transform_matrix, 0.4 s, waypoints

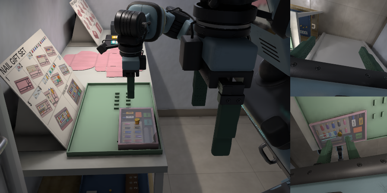R 494 -187 152, 0 0 -100, 1 -100 0, 34. L 387 261 332, 0 0 -100, 0 100 0, 110. Base. Camera 494 582 536, -5 -88 -46, -100 5 2
right matrix: 1.000 0.008 0.003 0.494 0.008 -1.000 -0.002 -0.187 0.003 0.002 -1.000 0.152; gripper: 0.034
left matrix: -1.000 0.000 0.001 0.387 0.000 1.000 0.000 0.261 -0.001 0.000 -1.000 0.332; gripper: 0.110
base: 0.000 0.000 0.000

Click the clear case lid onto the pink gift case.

done
